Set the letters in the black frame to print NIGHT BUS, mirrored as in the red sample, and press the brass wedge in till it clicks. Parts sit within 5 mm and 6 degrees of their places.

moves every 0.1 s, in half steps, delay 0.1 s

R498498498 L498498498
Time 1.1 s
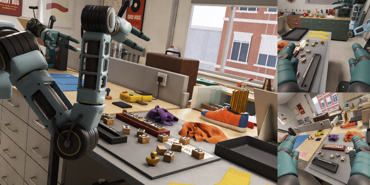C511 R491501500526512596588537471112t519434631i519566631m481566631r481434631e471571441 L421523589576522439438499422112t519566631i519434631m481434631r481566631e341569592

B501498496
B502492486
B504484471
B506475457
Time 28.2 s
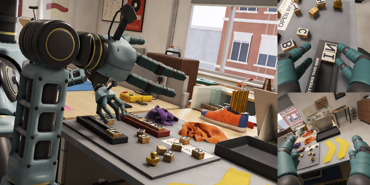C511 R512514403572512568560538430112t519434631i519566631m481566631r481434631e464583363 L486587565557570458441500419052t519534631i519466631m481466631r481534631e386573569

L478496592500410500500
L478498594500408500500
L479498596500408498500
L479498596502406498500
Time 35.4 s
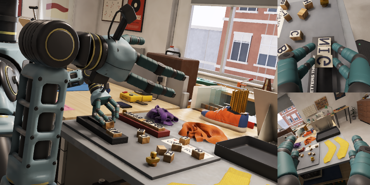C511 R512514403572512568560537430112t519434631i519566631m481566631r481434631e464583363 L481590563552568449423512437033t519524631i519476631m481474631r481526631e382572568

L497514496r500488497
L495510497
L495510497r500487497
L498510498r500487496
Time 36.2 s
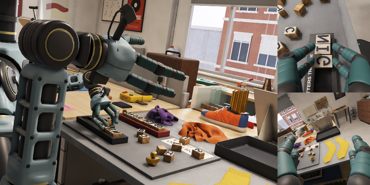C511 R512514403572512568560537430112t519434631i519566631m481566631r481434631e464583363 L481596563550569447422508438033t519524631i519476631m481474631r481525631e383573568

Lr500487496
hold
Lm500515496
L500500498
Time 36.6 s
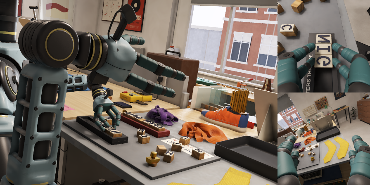C511 R512514403572512568560537430112t519434631i519566631m481566631r481434631e464583363 L482597563545569444422500438033t519524631i519476631m481474631r481525631e386571570

hold
Lr500486496
Lt500510500i500490500m500505497r500496498
Lm500503498r500498498
Lm500502498r500499498
Li500496500m500501499r500501499
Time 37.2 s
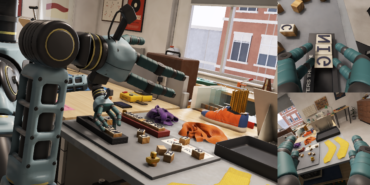C511 R512514403572512568560538430112t519434631i519566631m481566631r481434631e464583363 L482597563545569444422500438048t519532631i519468631m481474630r481526630e386571570

Lm500499499r500501499
Lm500498500r500502500
L498496498m500497500r500503500
L498490498m500495501r500504501
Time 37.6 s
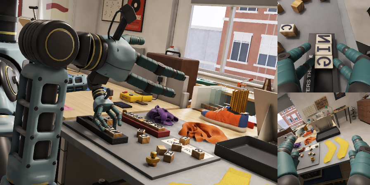C511 R512514403572512568560537430112t519434631i519566631m481566631r481434631e464583363 L482597563545569444422500437051t519534631i519466631m481473630r481528630e386571570

L498480498m500494501r500505501
L498470500m500495501r500504501
L504462497
L511456492500498500500
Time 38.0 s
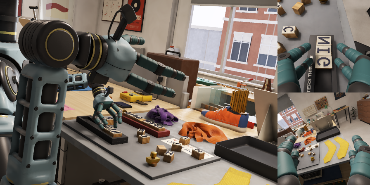C511 R512514403572512568560537430112t519434631i519566631m481566631r481434631e464583363 L482594563545569444422500437052t519534631i519466631m481467631r481533631e386571570

L525456481500494500500
L541460469500490500500
L562470455500484500500
L585480438498480498500e543464532
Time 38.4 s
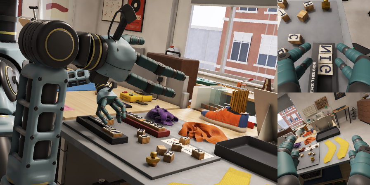C511 R512514403572512568560537430112t519434631i519566631m481566631r481434631e464583363 L487588560547569445424500435052t519534631i519466631m481466631r481533631e388568573

L602488428498476498500e559454537
L609492423498472498500e570456535
L611496422500470498500e586482519
L611498422499470496500e598518499
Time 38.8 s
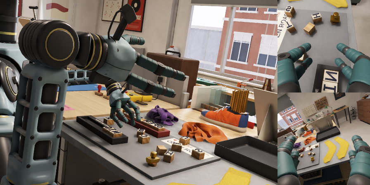C511 R512514403572512568560538430112t519434631i519566631m481566631r481434631e464583363 L504586548553569451433499425052t519534631i519466631m481466631r481534631e397562578

L613498422499472496500e610546478
L614500420499472496500e618560460
L616504415499472496500e622558447
L616510415499472496500
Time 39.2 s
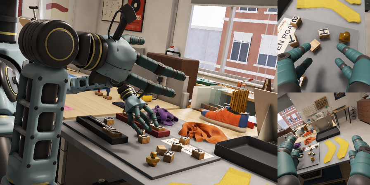C511 R512514403572512568560537429112t519434631i519566631m481566631r481434631e464583363 L519586538560569459444499417052t519534631i519466631m481466631r481534631e414567576

L608516419501474496500
L594522428502478498500
L572526445502482498500
L549526461500486498500
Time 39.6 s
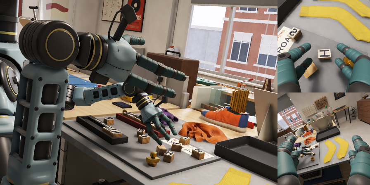C511 R512514402572512568560538430112t519434631i519566631m481566631r481434631e464583363 L539589525566568469458499409052t519534631i519466631m481466631r481534631e432574567

L530520476
L514512487
hold
hold
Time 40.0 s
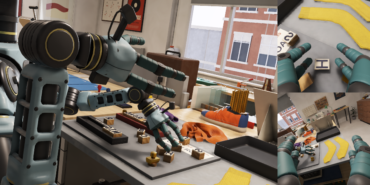C511 R512514402572512568560538430112t519434631i519566631m481566631r481434631e464583363 L544592521568568472462499407052t519534631i519466631m481466631r481534631e438577561

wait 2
L497506505502500500500t500497500i500504500m500504500r500496500
L495516507t500491499i500513498m500513498r500487498
L494532509t500496499i500506499m500506499r500494499
L494542509t500501500i500499500m500499500r500502500
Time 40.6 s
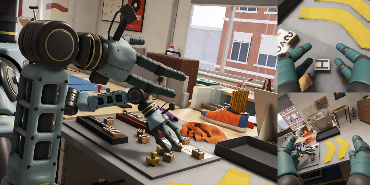C511 R512514402572512568560538430112t519434631i519566631m481566631r481434631e464583363 L544593521568568472462500407046t519531631i519469631m481469631r481530631e437577561

L495538505i500494501m500494501r500506501
L496526503
hold
hold
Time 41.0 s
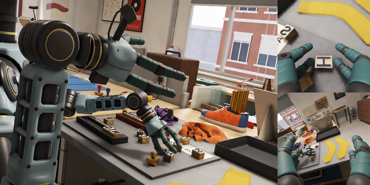C511 R512514403572512568560538430112t519434631i519566631m481566631r481434631e464583363 L544599522568568472462500407046t519532631i519469631m481469631r481531631e435579561

hold
hold
L498500500t500495500i500505500m500505500r500495500
hold
Lt500495500i500505500
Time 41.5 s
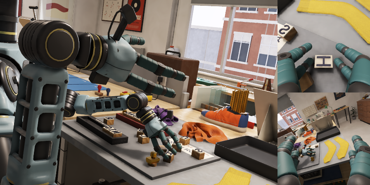C511 R512514403572512568560538430112t519434631i519566631m481566631r481434631e464583363 L544600522568568472462500407047t519531631i519469631m481469631r481531631e435579561

L498496500t500496500i500505500m500505500r500496500
L498492500t500491498i500514497m500514497r500486497
L498484500t500481493i500529489m500529489r500471489
L498470500t500476490i500536482m500538482r500462482
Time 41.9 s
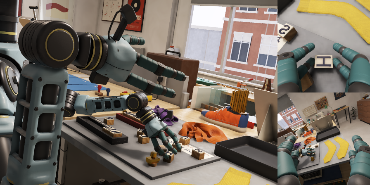C511 R512514403572512568560538430112t519434631i519566631m481566631r481434631e464583363 L544600522568568472462500407036t519526631i519474631m481473631r481527631e435579561

L496456501t500505502i500492502m500501500r500499500
L491446504500502500500
L482442512502504500500
L466446523502508498500r500497500
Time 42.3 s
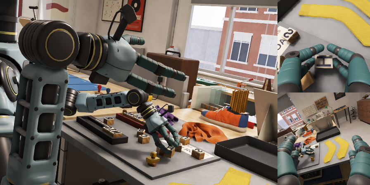C511 R512514402572512568560538430112t519434631i519566631m481566631r481434631e464583363 L544594522568568472462500407014t519518629i519487628m481474631r481526631e436577561

L448454535502512498500m500503500
L425468552504516497500t500501500r500496500
L407480564504520499500m500504500
L394490572504522499500r500495499e391448567
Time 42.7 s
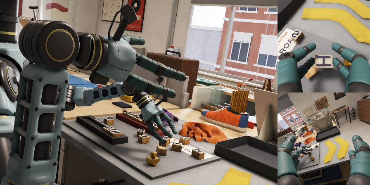C511 R512514402572512568560538430112t519434631i519566631m481566631r481434631e464583363 L537587527567568470457502410032t519524631i519476631m481473632r481527632e431574567

L391496575504524499500m500505499r500495499
L389498578505524497500
L389498576505526497500m500506499r500495499e376410543
L390496571505526497500r500494499e386440519
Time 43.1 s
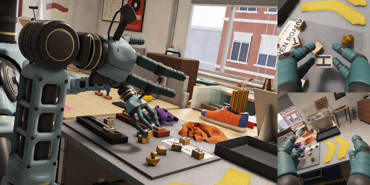C511 R512514403572512568560538430112t519434631i519566631m481566631r481434631e464583363 L520586539564568463447505415032t519524631i519476631m481473632r481526632e412565578

L392496569505526497500m500506499e398490492
L390498571505526497500m500507498
L387500578505524497500
L386502582505524497500r500493498
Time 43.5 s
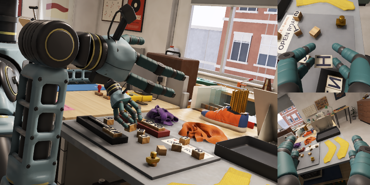C511 R512514403572512568560538430112t519434631i519566631m481566631r481434631e464583363 L503585551560567456436508424033t519524631i519476631m481474632r481526632e394561578

L386504580505524497500m500507498
L398506570504522497500r500492498
L414508558504518499500m500508498
L437510541502512500500r500492498
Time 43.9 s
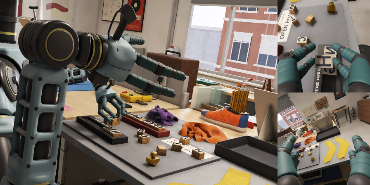C511 R512514403572512568560537430112t519434631i519566631m481566631r481434631e464583363 L485586563556567451427512433033t519524631i519476631m481474631r481526631e383569571

L457512529502508500500
L475510515m500509498r500491498
L487510509
hold
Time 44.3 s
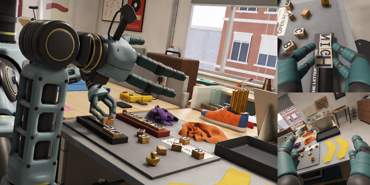C511 R512514403572512568560538430112t519434631i519566631m481566631r481434631e464583363 L477587569553567448423513438033t519524631i519476631m481474631r481526631e380571568

hold
Lm500510498r500490498
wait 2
L498498498
Lm500511498r500489497e511518492
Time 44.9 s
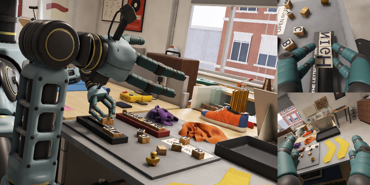C511 R512514403572512568560537430112t519434631i519566631m481566631r481434631e464583363 L476588569553567448423513438033t519524631i519476631m481474631r481526631e380571567

Le520532486
hold
Lm500511497
Lm500512497r500488497
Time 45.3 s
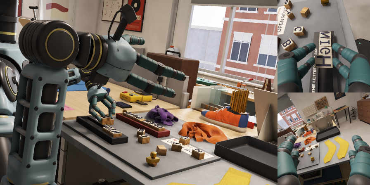C511 R512514403572512568560538430112t519434631i519566631m481566631r481434631e464583363 L476588569553567448423513438033t519524631i519476631m481474632r481526631e382574566

hold
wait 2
L499506496
L499514494m500513496r500487497
L499520494
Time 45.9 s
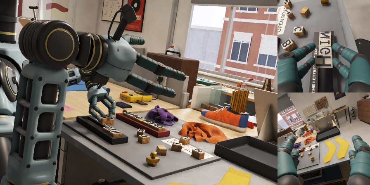C511 R512514403572512568560537430112t519434631i519566631m481566631r481434631e464583363 L476588569553567448423513438033t519524631i519476631m481474632r481526631e382575566

L499522496
L500522498
L498520498m500513496
L495514497r500486496
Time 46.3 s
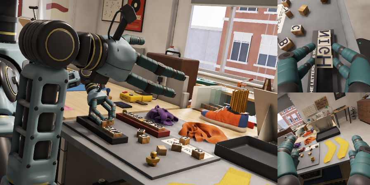C511 R512514403572512568560538430112t519434631i519566631m481566631r481434631e464583363 L477592568553567448423513438033t519524631i519476631m481475631r481526631e382576565

L495510495
L495508497
L498510498498500502500m500514496r500485496
L502514500495500507500
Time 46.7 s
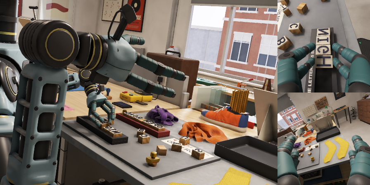C511 R512514403572512568560537430112t519434631i519566631m481566631r481434631e464583363 L476594568553567448423513438033t519524631i519476631m481475631r481526631e381577564

L506516501491500514500
L508514500489500516500
L508508498489500515500m500515496r500485496
L505504497
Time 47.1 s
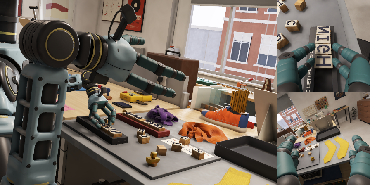C511 R512514403572512568560537430112t519434631i519566631m481566631r481434631e464583363 L477597568549568445422506438033t519524631i519476631m481474631r481525631e383576566

hold
Lm500516496
hold
hold
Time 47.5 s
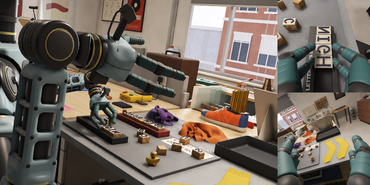C511 R512514403572512568560537430112t519434631i519566631m481566631r481434631e464583363 L478597568546568443422500438033t519524631i519476631m481474631r481525631e385575567

Lt500510500i500490500m500506498r500495498
Lm500504498r500496498
L500500498500500500500t500508500m500503498r500498498
Lm500502499r500499499
Lm500501499r500501499
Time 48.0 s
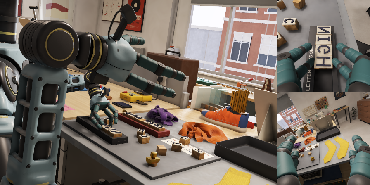C511 R512514403572512568560538430112t519434631i519566631m481566631r481434631e464583363 L478597568546568443422500437049t519533631i519468631m481473631r481526630e385575567

Lm500499500r500502500
Lm500498500r500503500
Lm500497500r500503500
L498496498m500495500r500504501
L498490498m500495501r500505501
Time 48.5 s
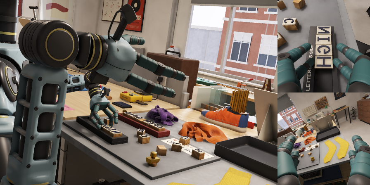C511 R512514403572512568560537430112t519434631i519566631m481566631r481434631e464583363 L478597568546568443422500438051t519534631i519466631m481472630r481529630e385575567

L500482498m500495501
L500470498
L502462498500496500500
L507456496500492500500
